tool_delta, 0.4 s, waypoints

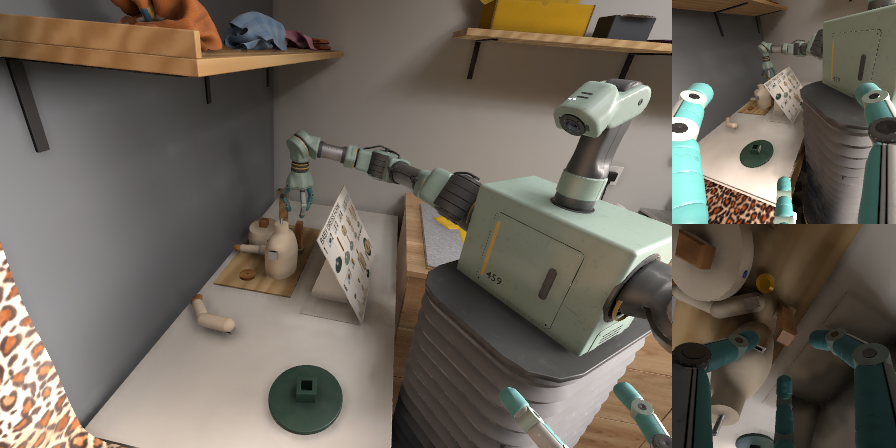R -92 544 1126, 0 100 0, 98 0 -19, 58, tips 0 -37 146, 32 18 147, -32 19 147. L 247 325 210, -21 7 98, 90 -37 22, 142, tips 0 82 147, 71 -41 147, -71 -41 147. Base. Camera 731, 4 47 88, 100 -8 0

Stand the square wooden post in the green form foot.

R499501549501500497486t500505500i496498500m504497500 L500500500 B500500500
